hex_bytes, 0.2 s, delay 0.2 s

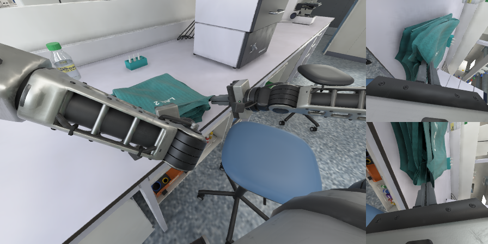R 115 308 423, -66 45 60, -35 -89 28, 2. L -57 298 310, -28 50 82, -18 -87 46, 5. Base. Head -24 45. Camera 390, 0 70 71, 100 0 0

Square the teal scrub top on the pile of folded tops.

8047D47AB81580C812FFF800800800800800800FFF800800800800800
